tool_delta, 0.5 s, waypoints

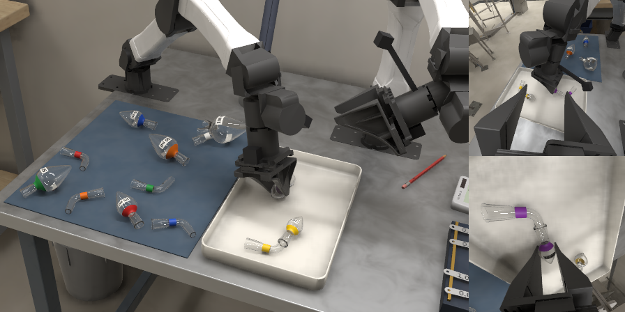R 116 718 905, 14 95 -28, 82 -27 -50, 28. L 207 530 887, -85 53 1, 18 26 95, 70. Camera 738, 2 58 82, 100 -4 0

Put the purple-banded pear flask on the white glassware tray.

R500499502500500500490 L500500500
